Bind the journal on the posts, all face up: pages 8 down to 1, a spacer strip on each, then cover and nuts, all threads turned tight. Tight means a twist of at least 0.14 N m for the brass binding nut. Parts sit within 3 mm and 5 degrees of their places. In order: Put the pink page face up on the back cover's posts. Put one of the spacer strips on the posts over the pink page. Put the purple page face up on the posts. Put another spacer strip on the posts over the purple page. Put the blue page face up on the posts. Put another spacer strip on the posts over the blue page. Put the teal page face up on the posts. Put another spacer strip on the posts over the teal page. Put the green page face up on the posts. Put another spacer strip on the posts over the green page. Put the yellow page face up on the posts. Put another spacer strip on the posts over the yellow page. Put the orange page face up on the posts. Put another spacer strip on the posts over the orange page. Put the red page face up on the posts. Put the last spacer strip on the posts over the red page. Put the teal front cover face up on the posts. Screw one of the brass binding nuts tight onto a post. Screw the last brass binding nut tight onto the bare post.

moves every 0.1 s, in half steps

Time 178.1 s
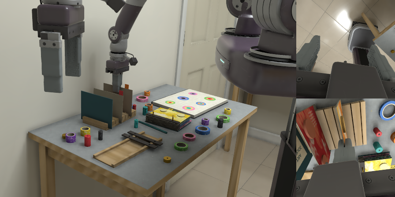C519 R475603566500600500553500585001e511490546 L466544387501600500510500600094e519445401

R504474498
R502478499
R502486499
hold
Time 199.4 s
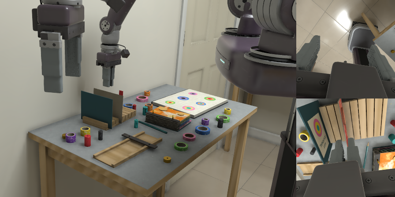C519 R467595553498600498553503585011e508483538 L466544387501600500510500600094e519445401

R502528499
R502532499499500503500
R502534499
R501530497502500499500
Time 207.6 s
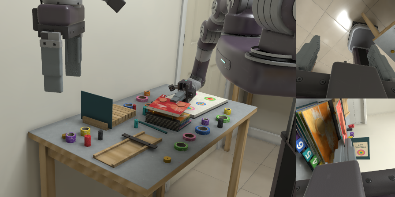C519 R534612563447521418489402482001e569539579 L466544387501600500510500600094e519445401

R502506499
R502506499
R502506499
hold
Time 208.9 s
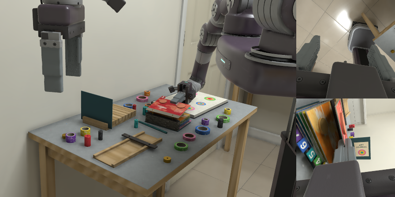C519 R534613563448520417489402483001e569541578 L466544387501600500510500600094e519445401

R502496499
R502494499502500499500
R502494499502502499500
R502496499502502499500
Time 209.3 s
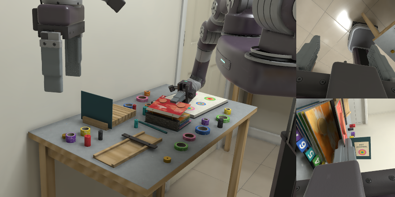C519 R534612563447522418487402482001e569539579 L466544387501600500510500600094e519445401

R502500499502500499500
R502504499
R502506499
R502504499
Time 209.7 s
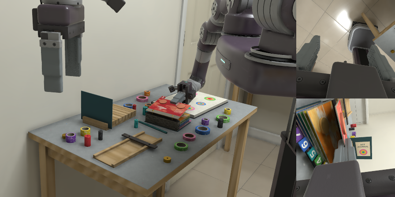C519 R534613563448523418487403481001e569540578 L466544387501600500510500600094e519445401

hold
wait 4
R501500497
R499500498500500500500
R499500498
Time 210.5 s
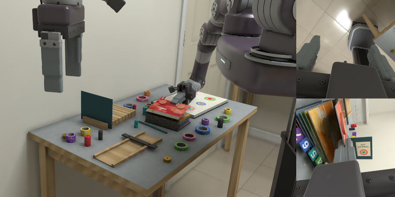C519 R534614563448522418487403482001e569541578 L466544387501600500510500600094e519445401

R501502497
R501506497
R502506499
R502506499500500500500
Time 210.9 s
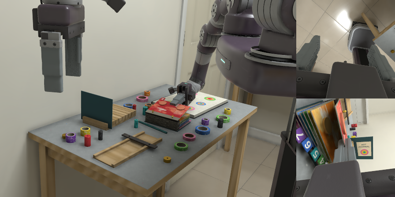C519 R534615563448522418487403482001e569543577 L466544387501600500510500600094e519445401

R502504499
hold
hold
hold
hold
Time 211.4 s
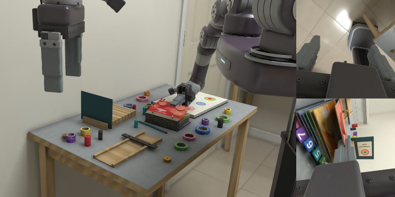C519 R534616563448522418487402482001e569544577 L466544387501600500510500600094e519445401

R501500497
hold
hold
hold
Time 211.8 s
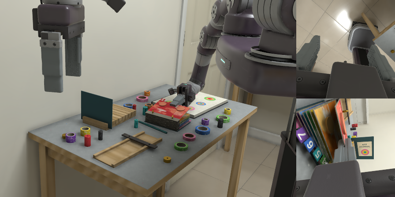C519 R534616563448522418487402482001e569544577 L466544387501600500510500600094e519445401

R502498499500500500512
hold
hold
hold
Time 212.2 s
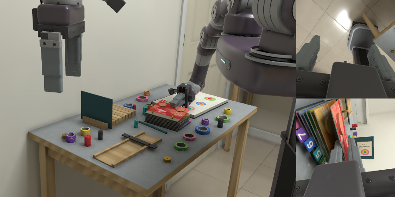C519 R534616563448522418487402482013e569544577 L466544387501600500510500600094e519445401

R504498498
R506496504
R510490513
R517484523
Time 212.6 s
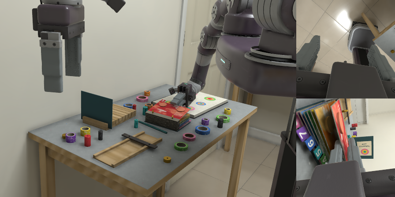C519 R535615564448522418487402482013e570544577 L466544387501600500510500600094e519445401

R520478528499502498500
R513472527499504498500
R499468522500510496515
R477476513499524489500
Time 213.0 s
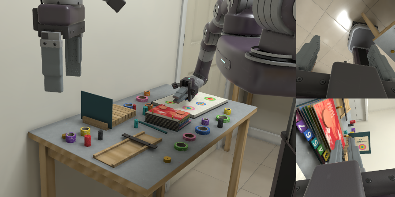C519 R537610570445523420484403483017e572539580 L466544387501600500510500600094e519445401

R459488506499536483500
R445494506495546480500
R439498507495552480500
R440498504493552481500
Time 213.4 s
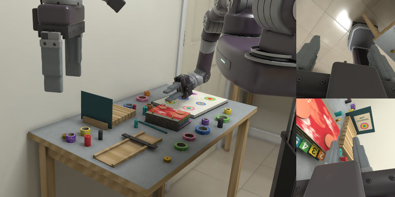C519 R525609572426530440468406493028e571527582 L466544387501600500510500600094e519445401

R447498500489550481500
R456496496487548482500
R463496493485546483500
R468498488483542483500
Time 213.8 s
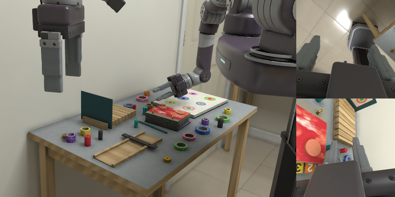C519 R515608572413537467456412516028e567519581 L466544387501600500510500600094e519445401

R474498486482540484500
R475498481482538484500
R476500478480536485500
R478500473478536486500
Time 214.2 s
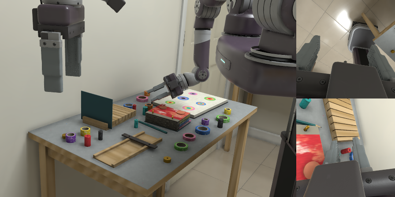C519 R508608568411544486455421542028e560514578 L466544387501600500510500600094e519445401

R480502467476534487500
R481504460475532485500
R482504451474530483500
R480508439472528482500
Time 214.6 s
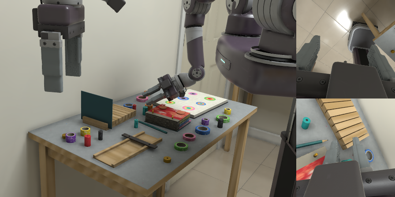C519 R504609559415553499460437566028e548511572 L466544387501600500510500600094e519445401

R480510430471526480500
R481512423470524479500
R483514417470522479500
R483516417471520476500
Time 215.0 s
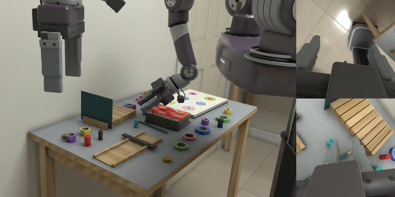C519 R499612543425566500466460585028e528509557 L465544387501600500510500600094e519445401

R485516416472518473500
R487516420474520473500
R488518424477524471500
R492520431478526468500
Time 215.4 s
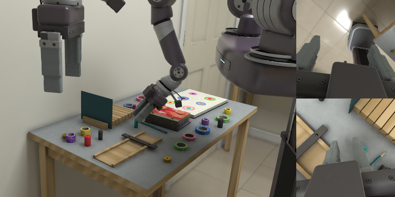C519 R496617525440580497475485596028e512505534 L466544387501600500510500600094e519445401

R493518437478532468500
R497516446480538467500
R501514455484542466500
R505512463486546465500
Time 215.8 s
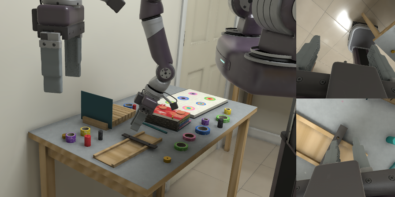C519 R494621513461592498502502600028e506500515 L466544386501600500510500600094e519445401

R506510466487548467500
R511510471487552467500
R516508473487554468500
R520508477491550471500
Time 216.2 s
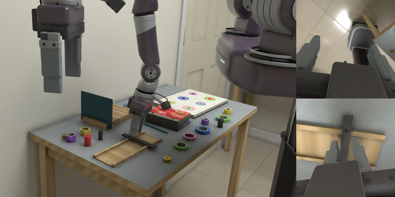C519 R496623506485599500541507591028e504497506 L466544386501600500510500600094e519445401

R520506482495540476500
R516506488499526483500
R511504495499514489500
R506500499
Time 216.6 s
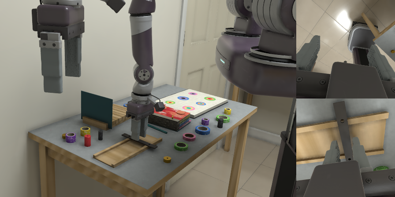C519 R499625503499600500560501580028e503498503 L466544386501600500510500600094e519445401

hold
hold
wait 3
R503500501
hold
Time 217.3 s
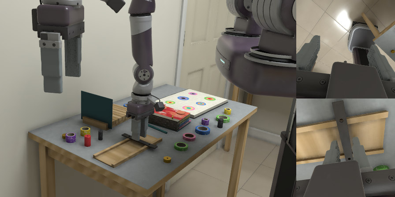C519 R500625503499600499560501580028e503498503 L466544386501600500510500600094e519445401

hold
R501498502498502501500
R501500502
R503504501
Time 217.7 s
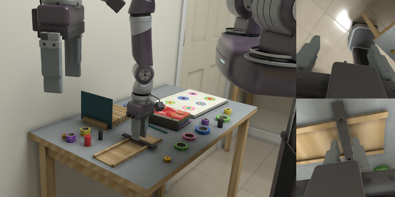C519 R500625503499600499561502579028e503498504 L466544386501600500510500600094e519445401

R501506502502500499500
R501506502
R503508501
R503508501
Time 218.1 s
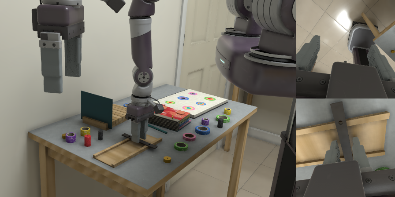C519 R500627503500600499561501579028e503500503 L466544386501600500510500600094e519445401

R501508502
R501506502
hold
hold
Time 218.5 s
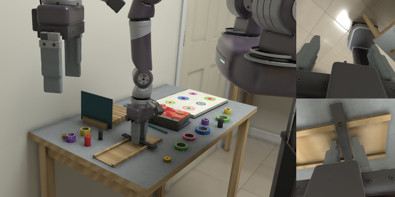C519 R500629503500600499561501579028e503502504 L466544386501600500510500600094e519445401

R502498499500502500472
hold
hold
hold
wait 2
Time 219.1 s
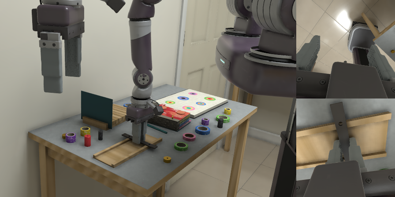C519 R500628503500600499562501579017e503502503 L466544386501600500510500600094e519445401

R505486506500498500500
R509472514
R519460535500498500500
R531454561500496500500
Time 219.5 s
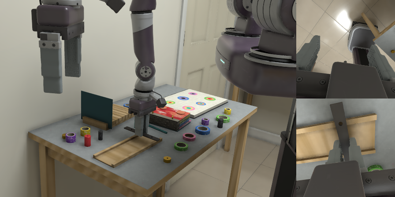C519 R502622508499600499560501580017e504496507 L465545386501600500510500600094e519445401

R547454586500494500500
R556456606
R561466615502494499500
R560478613502494499500e538480619 Le497502499
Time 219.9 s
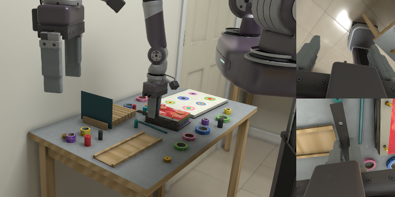C519 R514614531499600499557502582017e510487530 L466544387501600500510500600094e519445401

R552492597502494499500
R541504578
R527512549502496499500
R515512526
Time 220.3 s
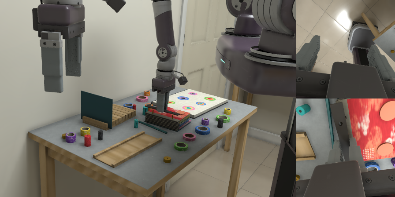C519 R521615546499600499554501584017e517488548 L466544387501600500510500600094e519445401

R505508511
hold
hold
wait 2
R502500499
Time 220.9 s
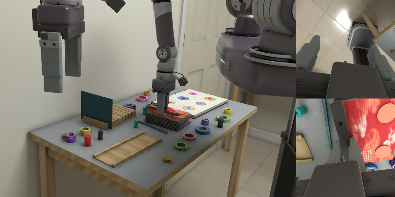C519 R521616547499600499554501584017e518489550 L466544387501600500510500600094e519445401

R500502500
R500506500
R500506500502502499500
R502506499
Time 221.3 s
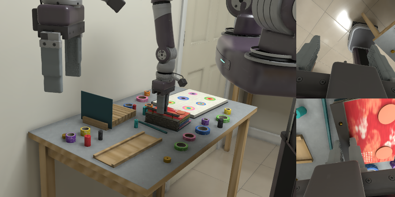C519 R521617547500600500555500584017e518490549 L466544387501600500510500600094e519445401

R502508499500500500500
R502498499
hold
hold
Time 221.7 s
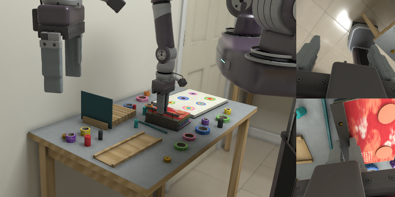C519 R521617547500600500555500584017e517490549 L466544387501600500510500600094e519445401

hold
hold
hold
hold
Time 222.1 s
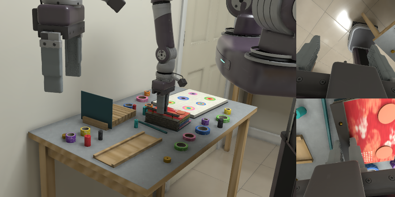C519 R521617547500600500555500584017e518490549 L466544387501600500510500600094e519445401

R500496500
hold
R502496499
hold
hold
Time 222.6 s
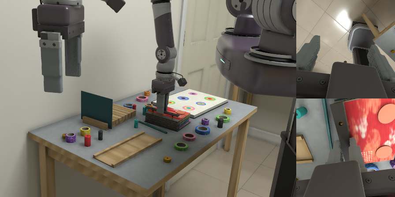C519 R521616546500600500555500584017e518490549 L466544387501600500510500600094e519445401

hold
R503498501
R504498500
R505500497
hold
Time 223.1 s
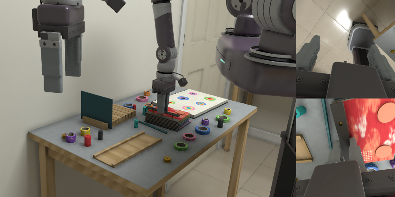C519 R522616546500600500555500584017e518490549 L466544387501600500510500600094e519445401

R504502500
R503506501
R502506499
R502504499
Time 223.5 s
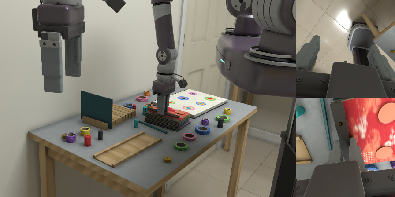C519 R522618546500600500555500584017e518491549 L466544387501600500510500600094e519445401

R502504499
hold
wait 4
R502500499
R502502499497500499500
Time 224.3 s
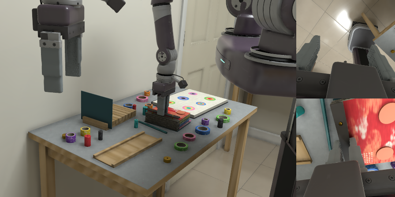C519 R522618546500600500555500584017e517492550 L466544387501600500510500600094e519445401

R500502500
R500504500
R502504499
R502502499
